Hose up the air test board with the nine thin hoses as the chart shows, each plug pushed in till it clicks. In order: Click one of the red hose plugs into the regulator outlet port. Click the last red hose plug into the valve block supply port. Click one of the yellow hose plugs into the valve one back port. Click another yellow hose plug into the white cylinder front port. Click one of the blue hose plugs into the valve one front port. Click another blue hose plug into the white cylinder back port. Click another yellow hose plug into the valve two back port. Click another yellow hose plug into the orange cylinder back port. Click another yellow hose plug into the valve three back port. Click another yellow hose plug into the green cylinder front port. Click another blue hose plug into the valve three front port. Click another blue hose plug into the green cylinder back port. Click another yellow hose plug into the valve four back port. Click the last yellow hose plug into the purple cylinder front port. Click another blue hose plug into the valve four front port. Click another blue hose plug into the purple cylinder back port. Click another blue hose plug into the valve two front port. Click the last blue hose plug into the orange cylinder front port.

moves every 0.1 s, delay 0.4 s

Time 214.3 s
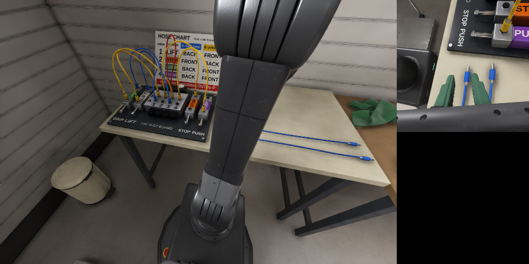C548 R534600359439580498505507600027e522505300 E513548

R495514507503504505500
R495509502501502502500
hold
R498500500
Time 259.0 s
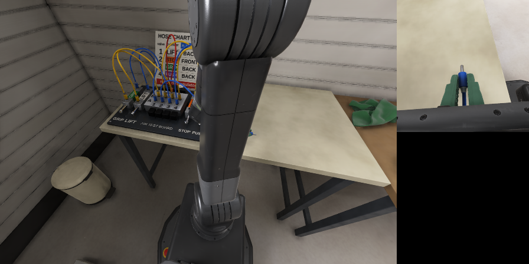C548 R551610347572568486475507403014e510504297 E513548

R459495502510515507500
R463496505510515507500
R467496507510515507500
R469497508509515507500
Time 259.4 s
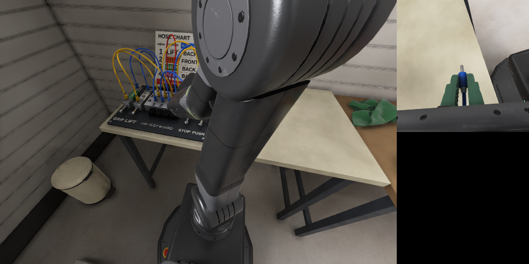C548 R530603343564576489457524413014e514503281 E513548

R471497508509515507500
R474496509510514507500
R476495510510514508500
R477495510509514508500
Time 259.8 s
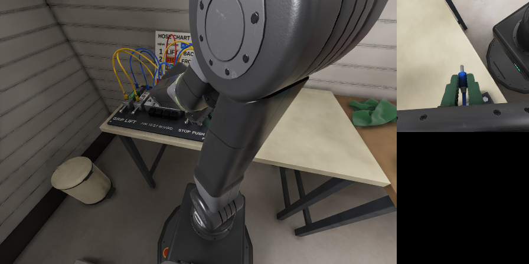C548 R514601346553584488436530429014e513503282 E513548

R478495510510514507500
R479495511511514507500
R480495511511513508500
R481495511511512508500
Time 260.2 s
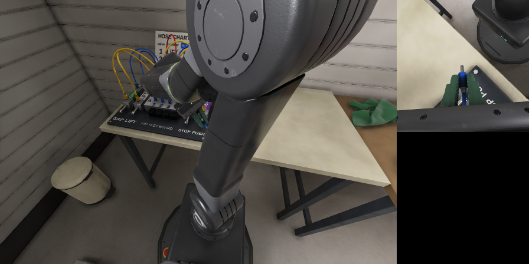C548 R503599350541591491419531450014e513503282 E513548

R482494512511512507500
R483493513512512507500
R484493514513512507500
R485494514513512506500
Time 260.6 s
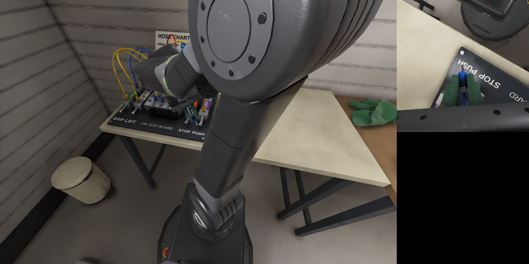C548 R495597355531595498409529470014e514503281 E513548

R487494516513512505500
R490495518514511505500
R493496519514510505500
R499498520515510505500
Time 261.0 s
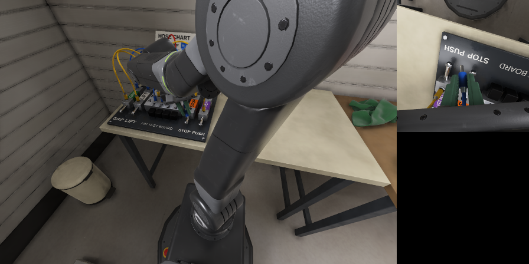C548 R487595361522597511403523493014e515503279 E513548

R504500520516510504500
R507502520516509503500
R510503519516509502500
R512504520516510500500
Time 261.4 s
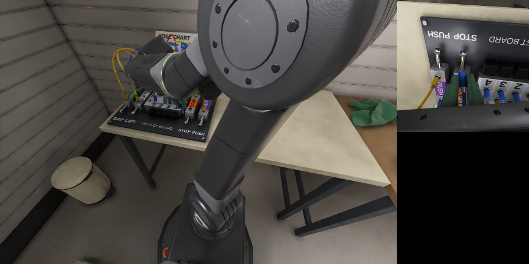C548 R484593370518594530402514517014e516503279 E513548

R511504520515509500500
R508507517512506500500
R506510512509504499500
R504511506505502499500
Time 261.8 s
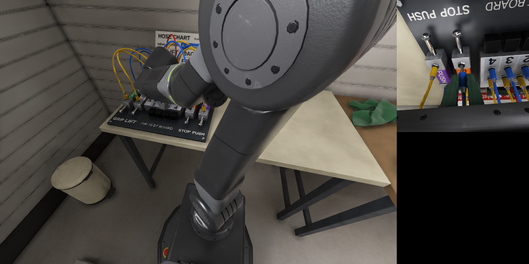C548 R487594378521586547405506531014e516503279 E513548

R502509502502501500500
R501504500
hold
R500500499
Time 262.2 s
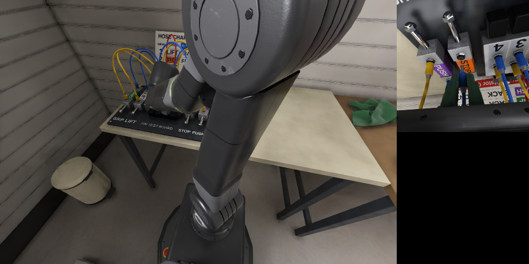C548 R490598384526577558408501540014e512503284 E513548

hold
hold
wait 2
R501501500
R501503500
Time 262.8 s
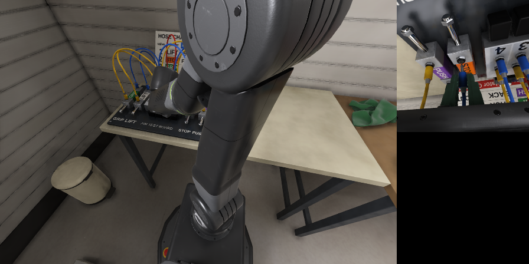C548 R490599384526577559409500541014e511503284 E513548

R501505500
R501505500
R501505499
R500505499
R500506500
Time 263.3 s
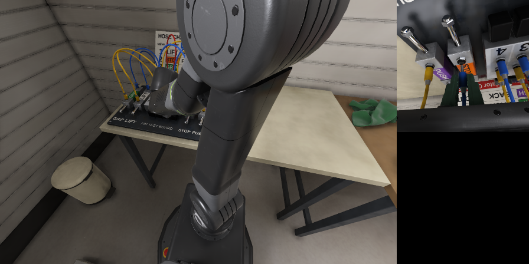C548 R490600384526577559409500541014e511503285 E513548

R501507501
R501508501
R501507501499500501500
R501508501
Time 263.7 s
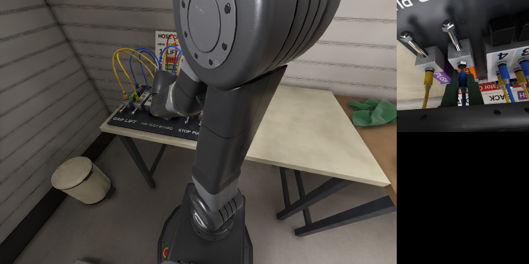C548 R490602384527576559409500541014e510503286 E513548

R501510501
R501511502
R501512502
R501512501
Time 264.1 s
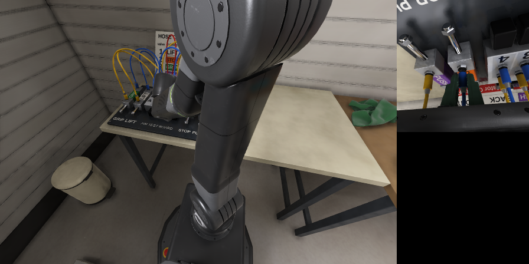C548 R490604384526576559409500541014e509503288 E513548

R500501501500500500500
R501501501498500501500
hold
hold
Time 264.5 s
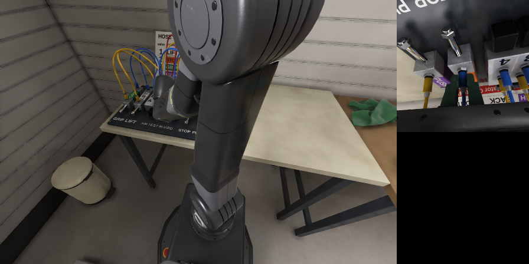C548 R490605385526576560409500541014e508503289 E513548

hold
hold
R500501501
R500501501500500500513
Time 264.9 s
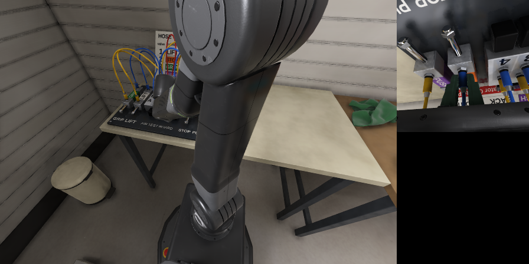C548 R491605384526577559409500541014e509503288 E513548

R500501501499500500500
hold
R500500500
hold
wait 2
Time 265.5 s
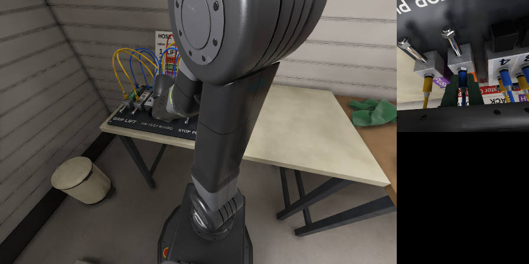C548 R490605384526577558409500541017e509503288 E513548

R500498497
R498496493
R495492484498501500500
R493490476496502499500
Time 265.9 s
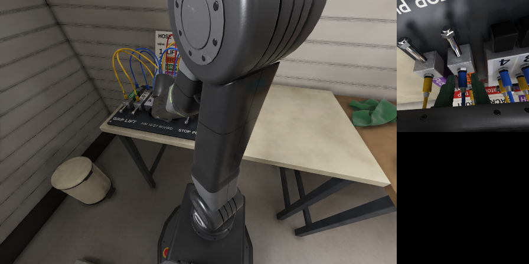C548 R490605384526577558409500541027e509503288 E513548

R501491473492503498500
R512493472488505496500
R524496475485505495500
R534498480483505495500
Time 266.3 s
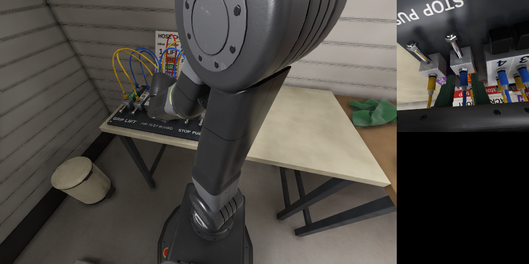C548 R488602378527579555409502542027e512503283 E513548

R541500484483505496500
R544500485483504496500
R546500485482503497500
R547501485482502499500
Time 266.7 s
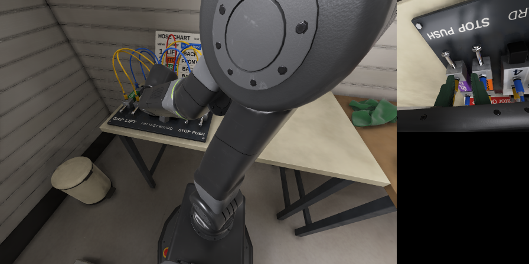C548 R498600367536586536413517546027e516503278 E513548

R548501486483501501500
R549499487485501503500
R549494491488501506500
R547488496491500508540
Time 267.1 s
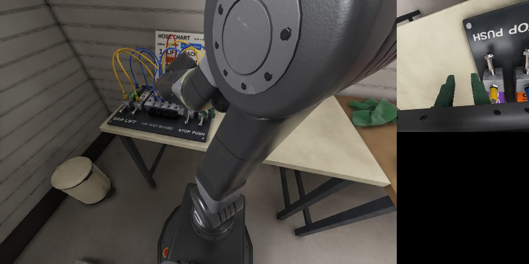C548 R515600361539591514415530544027e516503276 E513548

R542480504494500510540
R538474512498501511540
R538475517501501512535
R538479518504502513500
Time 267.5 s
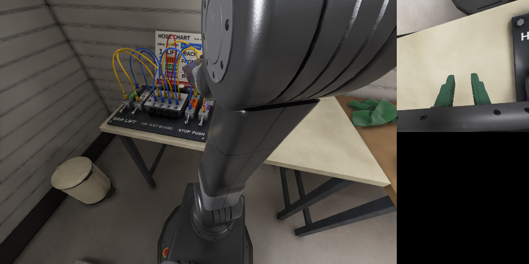C548 R538598356530595493412530537027e513503277 E513548

R533490514505502512500
R526502510505501510500
R515508505504501506500
R506509502
